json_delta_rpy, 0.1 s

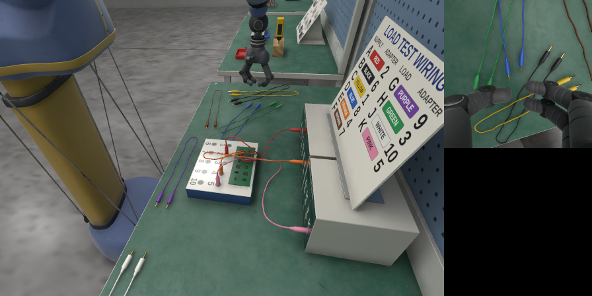R 747 150 896, 0 0 -100, -80 60 -1, 19, tips 0 -22 158, 15 20 160, -15 20 160. Base. Camera 639 -906 1416, -5 76 -65, 100 2 -5

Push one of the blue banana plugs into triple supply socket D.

{"arm": {"position": {"x": -7.5, "y": -7.7, "z": -11.0}, "rotation": {"roll": 0.6, "pitch": -0.3, "yaw": 0.0}}}
